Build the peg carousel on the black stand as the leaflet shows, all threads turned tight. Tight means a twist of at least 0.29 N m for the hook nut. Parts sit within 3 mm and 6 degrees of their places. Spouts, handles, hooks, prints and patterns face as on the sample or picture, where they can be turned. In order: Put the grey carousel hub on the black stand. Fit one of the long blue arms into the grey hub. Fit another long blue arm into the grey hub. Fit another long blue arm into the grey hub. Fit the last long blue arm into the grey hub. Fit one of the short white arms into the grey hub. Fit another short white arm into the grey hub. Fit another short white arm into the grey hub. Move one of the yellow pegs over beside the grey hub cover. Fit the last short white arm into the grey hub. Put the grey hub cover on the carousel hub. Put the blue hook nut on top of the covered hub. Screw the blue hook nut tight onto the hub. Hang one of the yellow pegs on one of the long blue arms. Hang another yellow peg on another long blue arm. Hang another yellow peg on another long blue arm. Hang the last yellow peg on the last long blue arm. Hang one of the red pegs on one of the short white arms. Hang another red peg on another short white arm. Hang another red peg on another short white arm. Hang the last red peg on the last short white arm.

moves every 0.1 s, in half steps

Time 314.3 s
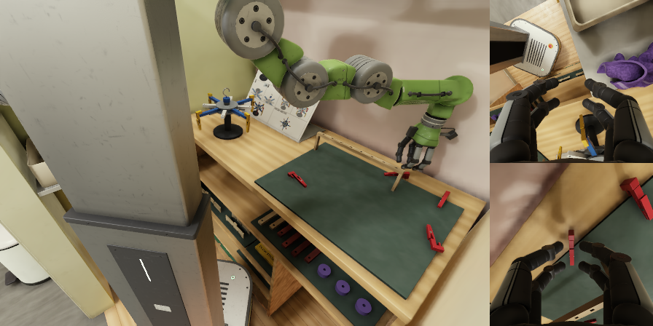C537 R642625415493600501491500400022t518481646i518519646m482519646r482483646e573545396 L421600458505600502474500597039t518527647i518473646m482473647r482527646e402566387

R498550499t500502500i500497500m500498500r500502500
R498538499t500501500
R498526499t500500501i500499500m500500501r500499500
R497514497
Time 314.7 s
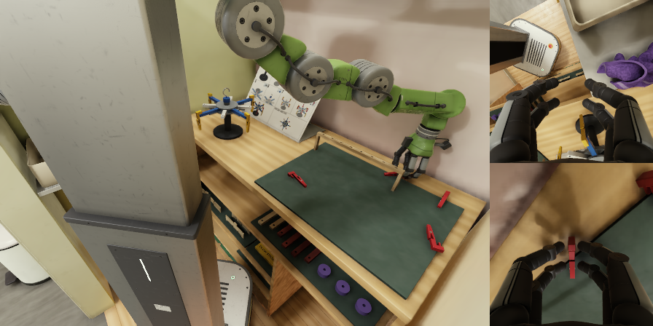C537 R642633415493600501491500400019t518482647i518518646m482518646r482483646e574548397 L421600458505600502474500597039t518527647i518473646m482473647r482527646e402566387

R497506497
hold
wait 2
Rt500506499i500496500m500494499r500505500
hold
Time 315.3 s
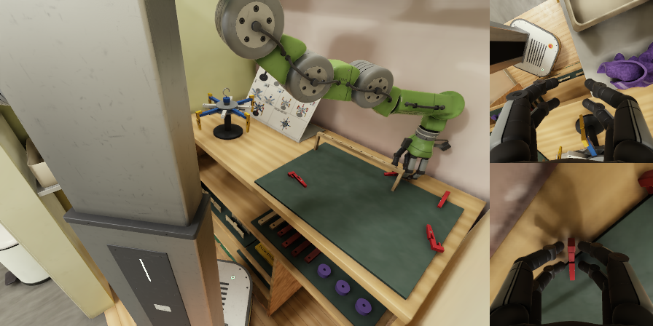C537 R642633415493600501491500400018t518483647i518517646m482518647r482482646e574548397 L421600458505600502474500597039t518527647i518473646m482473647r482527646e402566387

Rt500506499i500496500
Rt500505500i500495500m500495500r500505500
Rm500496500r500505500
Rt500499500i500501500m500496500r500505500
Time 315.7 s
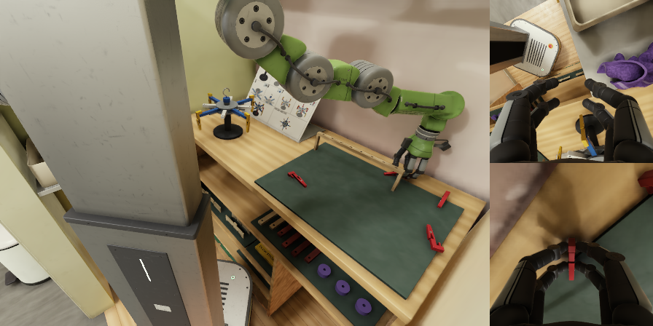C537 R642633415493600501491500400009t518489647i518514647m482512647r482488647e574548397 L421600458505600502474500597039t518527647i518473646m482473647r482527646e402566387

Rt500501499i500498499m500499499r500501499
Rt500503498i500495498m500497498r500503498
Rt500504499
Ri500496499
